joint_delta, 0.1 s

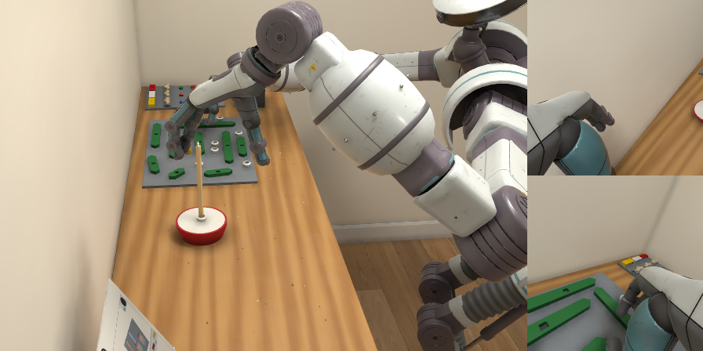R joints 97 39 -63 90 31 -82 89, 934 -223 57, 22 16 -96, 77 -64 7, 19, tips 24 30 134, 25 86 136, 9 54 93. L joints 53 90 18 98 90 -91 8, 575 643 422, 0 0 -100, -100 0 0, 119, tips 21 14 152, 30 -130 154, 6 -130 154. Torso joints 362. Base. Camera 276 1542 904, 21 -85 -49, -97 -25 1

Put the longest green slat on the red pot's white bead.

R491497501500459457587499t500500500i500500500m500500500 L500501500500500501500500 B500500500
